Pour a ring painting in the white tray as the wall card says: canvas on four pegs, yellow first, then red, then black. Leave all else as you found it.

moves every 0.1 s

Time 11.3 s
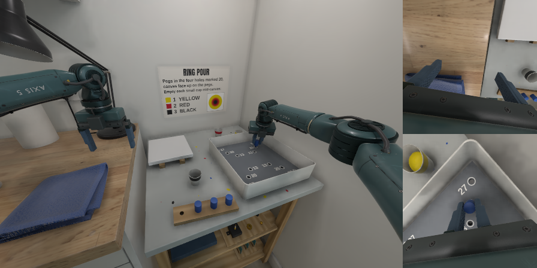C528 R576596400507595529597500478021e586542310 L428565346500600501599500513110e393523280 E491528

R500505500
R500505500
R500505500
R500505500
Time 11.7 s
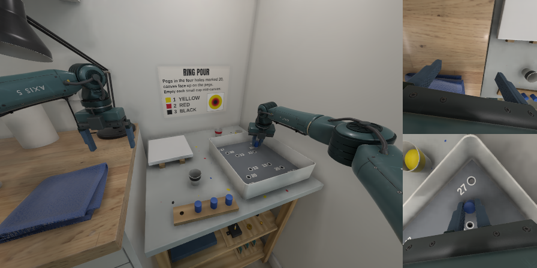C528 R576598400507595529597500477021e586543311 L428565346500600501599500513110e393523280 E491528

R500505500
R500504500
hold
hold
R500501500500500500517
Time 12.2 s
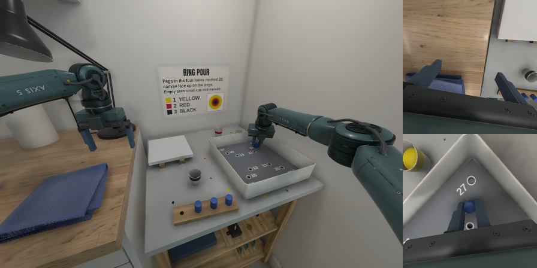C528 R576599400507595529597500477021e586543311 L428565346500600501599500513110e393523280 E491528

hold
R500500500
R500496500
R500485500
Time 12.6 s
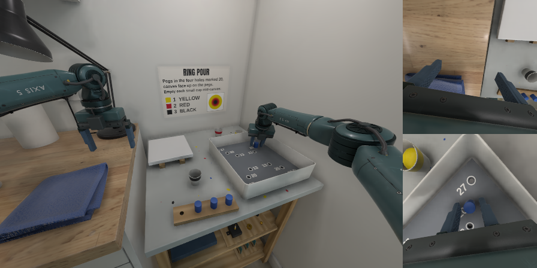C528 R576599400507595529597500477038e586543311 L428565346500600501599500513110e393523280 E491528

R499473499
R494463494499500500500
R488462486
R478473475498499501500
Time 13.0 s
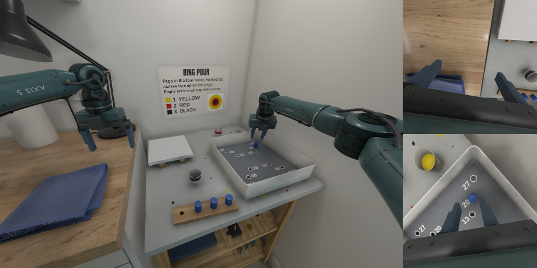C528 R573585397507596529597500478038e588536309 L428565346500600501599500513110e393523280 E491528

R470489465497498501500
R466498461496497501500
R466501460496498501500e512491491
R465501460496498501500
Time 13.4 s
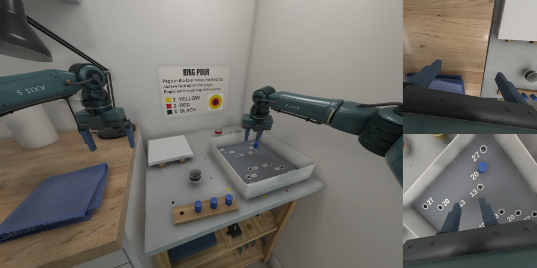C528 R559582381505597525598500481038e595532304 L428565346500600501599500513110e393523280 E491528

R465501459496498501500
R465501459496497501500
R465500460497497501500
R465500461497498501500
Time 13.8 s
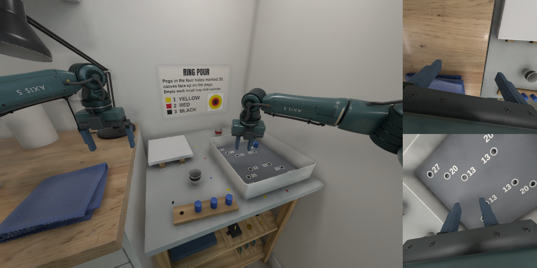C528 R544582364503598521599500485038e596530302 L428565346500600501599500513110e393523280 E491528

R465500461496498501500
R465500460496498500500
R465500459496497501500e489492504
R465500460496497501500e486491505
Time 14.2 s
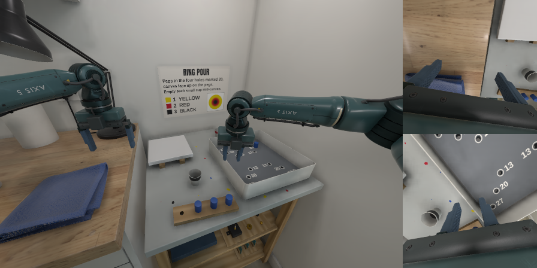C528 R528582347502599516599500488038e593527304 L428565346500600501599500513110e393523280 E491528

R466501461496498501500e484493506
R465501460496498501500
R466500460496498500500
R465499459496497500500
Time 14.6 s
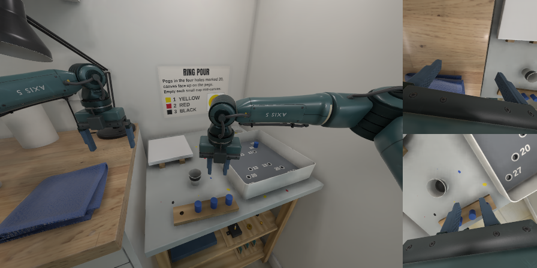C528 R513582330501599511600500491038e584524307 L428565346500600501599500513110e393523280 E491528

R466500461497497501500
R471500467497498501500
R479500475e480494503
R488500486499499500500e489495501
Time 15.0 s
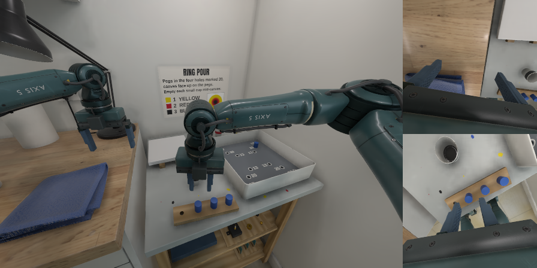C528 R500582316501600507600500494038e574521310 L428565346500600501599500513110e393523280 E491528

Re497498500
hold
hold
hold
hold
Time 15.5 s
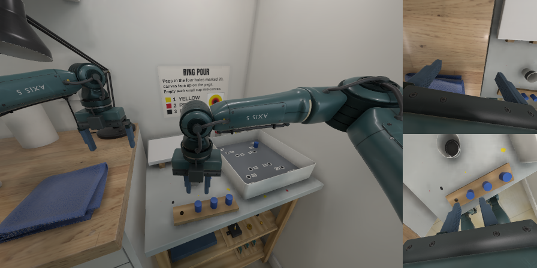C528 R499582315501600507600500495038e573521310 L428565346500600501599500513110e393523280 E491528

R500513500
R501526500500500500494
R501536500
R500538500
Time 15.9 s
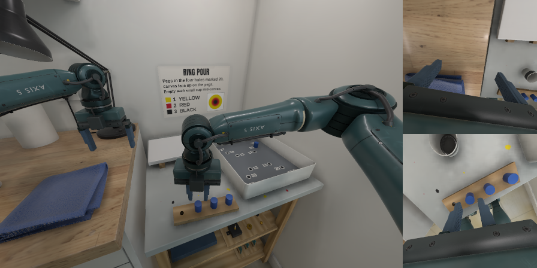C528 R499591315501600507600500494032e572526312 L428565346500600501599500513110e393523280 E491528

R500529499
R500516500500500500478
R500507500
R500503500
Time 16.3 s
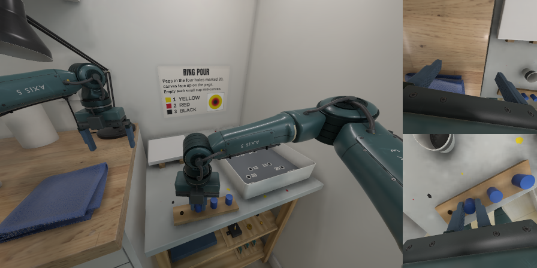C528 R499600315501600507600500494021e571530313 L428565346500600501599500513110e393523280 E491528

hold
hold
R500497500
R500490500
R500475500e503484495
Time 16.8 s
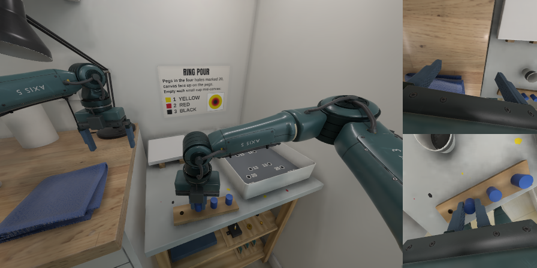C528 R499598315501600506600500495021e572529313 L428565346500600501599500513110e393523280 E491528

R501462502
R504456510
R509460520
R516475534
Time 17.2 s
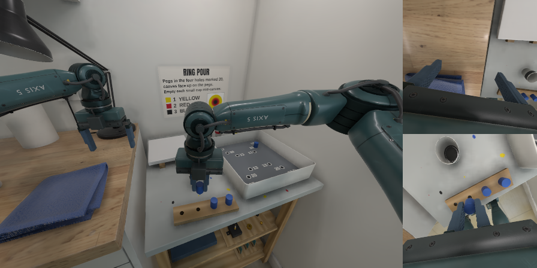C528 R501581319500600506600500495021e575522310 L428565346500600501599500513110e393523280 E491528

R521490545500499500500
R523499549
R523501549e510506499
R524501549
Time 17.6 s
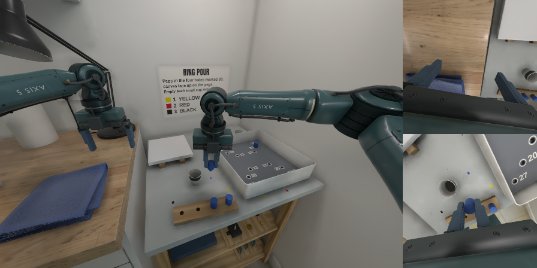C528 R511579339500600506600500496021e580525309 L428565346500600501599500513110e393523280 E491528

R523500548501499499500
R523501548
R523501548
R523501549501499500500
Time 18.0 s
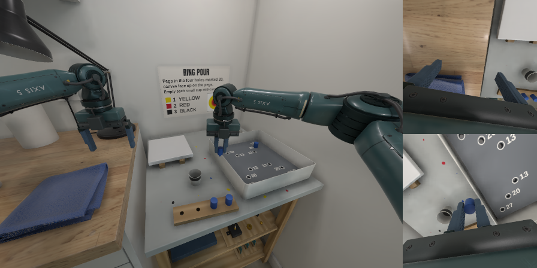C528 R522579360500600506600500496021e580528310 L428565346500600501599500513110e393523280 E491528

R523501549
R523501549
R521505546501499499500
R515518535
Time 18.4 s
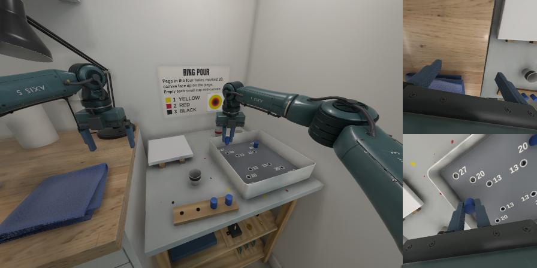C528 R533580381500600506600500498021e571532314 L428565346500600501599500513110e393523280 E491528

R509532521
R504534511
R501527503
R500516500
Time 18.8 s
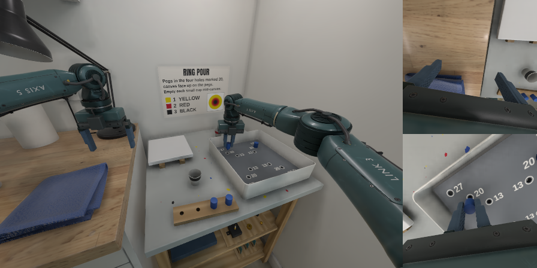C528 R535593387501600506600500498021e567539316 L428565346500600501599500513110e393523280 E491528

hold
hold
hold
R499501500
R499503500
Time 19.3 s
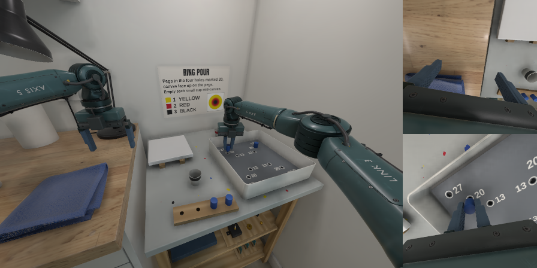C528 R535594387500600507600500498021e568540316 L428565346500600501599500513110e393523280 E491528

R500505500
R500505500
R500505500
R500505500
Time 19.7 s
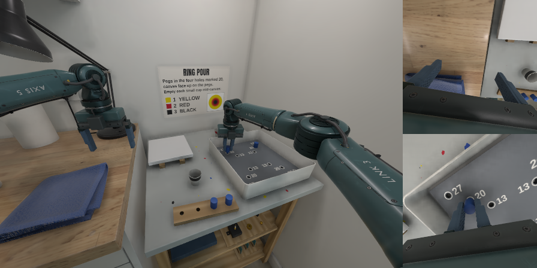C528 R535597387500600506600500498021e568541316 L428565346500600501599500513110e393523280 E491528

R500505500
R500505500
R500506500
R500505500
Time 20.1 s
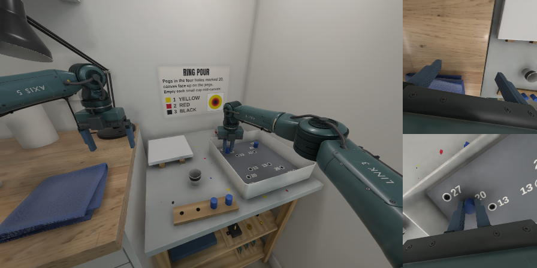C528 R535599387500600507600500498021e568542316 L428565346500600501599500513110e393523280 E491528

R500504500
hold
hold
R500501500499500500517
hold
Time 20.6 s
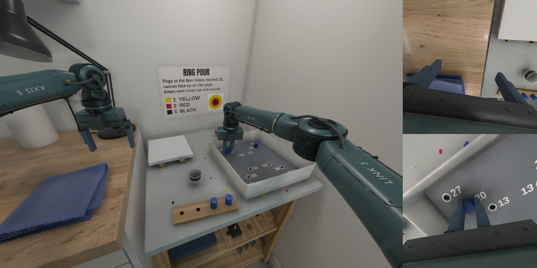C528 R535599387500600506600500498025e568543316 L428565346500600501599500513110e393523280 E491528

R499500500500500500500
R500496500
R500485500
R500474499
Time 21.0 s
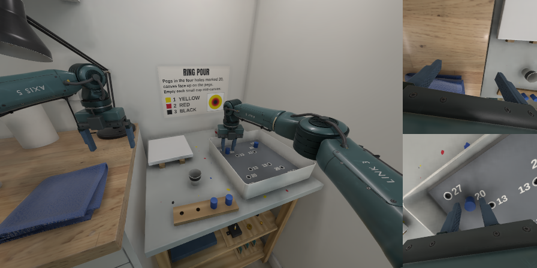C528 R535595387500600506600500498038e568542316 L428565346500600501599500513110e393523280 E491528

R498464492500503500500
R497461482499506500500e513474493
R495474468499511500500e526478490
R494489455499515500500e535486488
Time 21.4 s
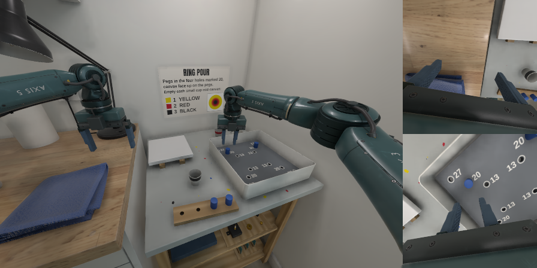C528 R533583376501600506599500486038e574532313 L428565346500600501599500513110e393523280 E491528

R493498449498517501500e535492487
R493500449498517501500e529493488
R492500449498517501500e524493488
R492500449498517501500e520493489
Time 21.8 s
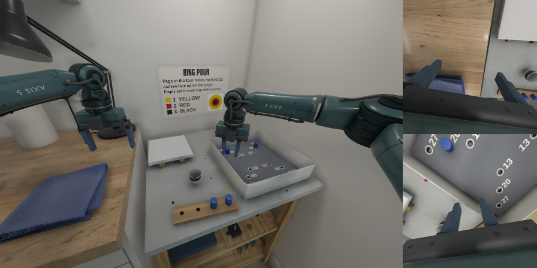C528 R530582354501600503592500461038e587528307 L428565346500600501599500513110e393523280 E491528

R492500448498517501500
R491500448498517501500
R491500449498517501500
R492500450498516501500
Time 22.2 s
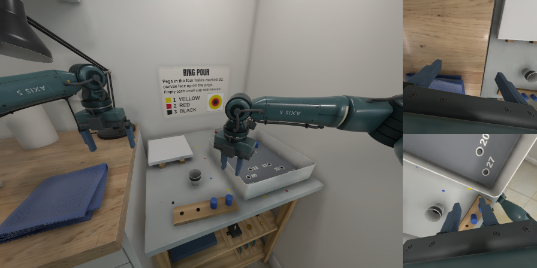C528 R526582331501600502579500439038e593526303 L428565346500600501599500513110e393523280 E491528

R493500458498514501500e506494494
R494500467498511501500e503493495
R497500482499506501500
hold
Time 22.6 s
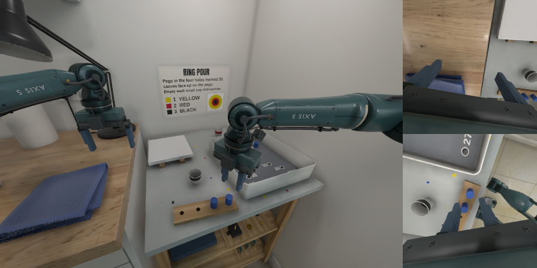C528 R524582319500600500570500429038e595524301 L428565346500600501599500513110e393523280 E491528

hold
hold
R499513500
R498526499500500500494
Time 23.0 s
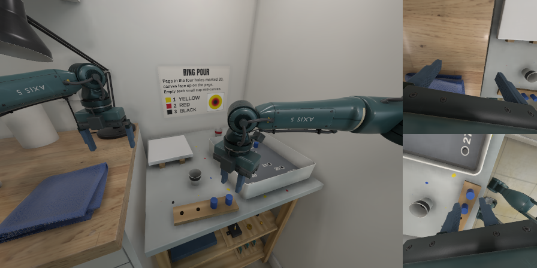C528 R523586319500600500570500429038e595525301 L428565346500600501599500513110e393523280 E491528

R499536499
R500537499
R500529499
R500516500500500500478
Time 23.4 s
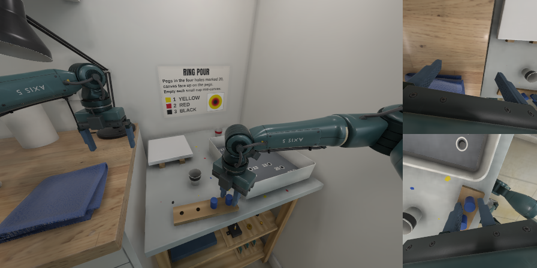C528 R523599319500600500570500429028e595531304 L428565346500600501599500513110e393523280 E491528

R500507500
R500503500
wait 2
R500498500
R500491500e499492498
